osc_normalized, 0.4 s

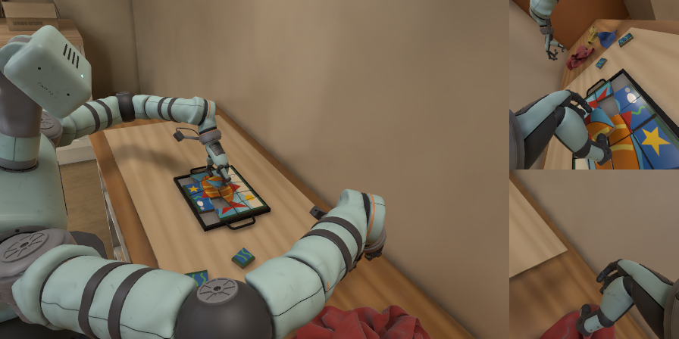R 653 -361 124, 0 0 -100, 100 10 0, 29, tips 13 11 91, 13 68 91, 5 37 62. L 538 80 66, 0 0 -100, -25 97 0, 28, tips 13 -12 91, 13 -68 91, 6 -38 53. Base. Camera 190 -632 627, 47 70 -54, 86 -50 10

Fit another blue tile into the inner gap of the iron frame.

[0.001, -0.005, -0.003, 0.000, 0.000, 0.000, 0.26, 0.000, 0.000, 0.000, 0.000, 0.000, 0.000, 0.000, 0.000, 0.000, -0.067, -0.260, -0.097, -0.003, -0.016, -0.564, 0.69, 0.000, 0.000, 0.000, 0.000, 0.000, 0.000, 0.000, 0.000, 0.000, 0.000, 0.000, 0.000]
